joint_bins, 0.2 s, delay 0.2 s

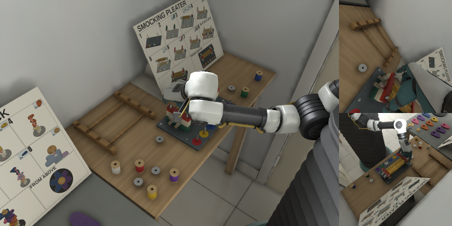R joints 15 1 85 -36 -80 31, 472 -346 96, -22 -28 -94, 79 -61 -1, 69, tips 15 -10 124, 15 104 124, 6 43 74, -10 40 66, -21 39 59. Torso joints 408. Base. Camera 538 357 789, -4 -70 -71, -100 2 3

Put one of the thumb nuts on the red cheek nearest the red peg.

133 125 127 151 133 98 118 128 132 128 128 122 128 128 128 128 128 128 128 128 128 128 128 128 128 128
